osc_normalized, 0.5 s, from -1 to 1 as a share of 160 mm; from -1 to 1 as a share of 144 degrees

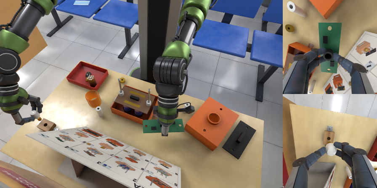R 706 -306 118, -6 0 -100, -99 -10 6, 18, tips 0 -17 144, 12 18 146, -12 18 146. L 611 174 108, -6 -2 -100, 97 23 -6, 13, tips 0 14 143, 12 -17 146, -12 -15 145. Base. Camera 888 181 693, -54 -17 -82, -28 96 -2

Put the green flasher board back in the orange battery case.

[0.000, 0.000, 0.000, 0.000, 0.000, 0.000, 0.95, 0.000, -0.007, 0.007, 0.000, 0.000, 0.000, 0.000, 0.000, 0.000, -0.339, -0.481, 0.547, 0.000, 0.002, -0.079, 1.00, 0.000, 0.013, 0.007, 0.000, -0.008, 0.001, 0.000, -0.008, 0.000, 0.000, 0.000, 0.000]
